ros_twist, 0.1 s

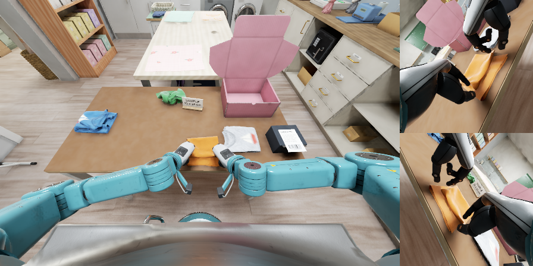R 372 -78 850, 22 -1 -97, 88 42 20, 8, tips 15 30 125, 15 63 125, 6 44 74. L 380 48 851, 22 0 -98, -88 43 -20, 8, tips 15 -30 124, 16 -64 125, 6 -43 74. Base. Head 0 54. Camera 137 0 1364, 58 0 -81, 0 -100 0

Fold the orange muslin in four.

right_twist: {linear: {x: 0.024, y: -0.022, z: 0.056}, angular: {x: -0.04, y: 0.35, z: 0.11}}
right_gripper: {position: 0.009}
right_thumb: {thumb_x: 0.000, thumb_y: 0.000, thumb_z: 0.000}
right_index: {index_x: 0.000, index_y: 0.000, index_z: 0.000}
right_middle: {middle_x: 0.000, middle_y: 0.000, middle_z: 0.000}
left_twist: {linear: {x: 0.025, y: 0.044, z: 0.058}, angular: {x: 0.04, y: 0.28, z: -0.03}}
left_gripper: {position: 0.008}
left_thumb: {thumb_x: 0.000, thumb_y: 0.000, thumb_z: 0.000}
left_index: {index_x: 0.000, index_y: 0.000, index_z: 0.000}
left_middle: {middle_x: 0.000, middle_y: 0.000, middle_z: 0.000}
cmd_vel: {linear: {x: 0.000, y: 0.000}, angular: {z: 0.00}}
head: {pan: 0.00, tilt: 0.00}
